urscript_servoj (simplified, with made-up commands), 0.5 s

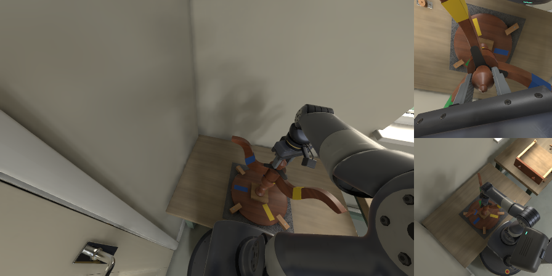R joints 5 5 104 0 72 146, 369 -27 323, 0 0 -100, -48 88 0, 36. Torso joints 461. Base. Camera 17 174 785, 65 18 -74, 26 -97 0
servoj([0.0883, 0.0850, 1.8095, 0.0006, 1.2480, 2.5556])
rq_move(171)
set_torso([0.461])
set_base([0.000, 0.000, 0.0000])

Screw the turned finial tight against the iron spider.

servoj([0.0887, 0.0854, 1.8097, -0.0002, 1.2485, 2.6160])
rq_move(136)
